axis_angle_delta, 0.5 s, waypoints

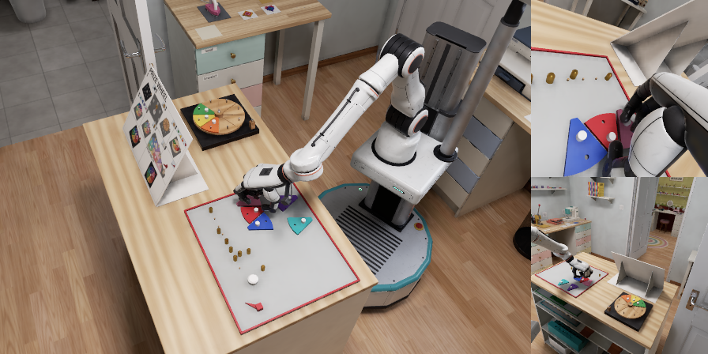R 629 -201 34, 1 -3 -100, 31 -95 3, 20, tips 24 37 154, 24 95 156, 9 61 105, -14 57 94, -30 56 85. Base. Camera 1360 394 1267, -52 -40 -75, -65 75 5

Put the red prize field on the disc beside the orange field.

position: 0.1 -0.1 -0.9; gripper: 1.2; thumb: 0.0 0.5 0.0; index: 0.0 -0.5 0.0; middle: 0.0 0.0 0.0; ring: 0.0 0.0 0.0; little: 0.0 -0.1 0.0
base: 0.0 0.0 0.0
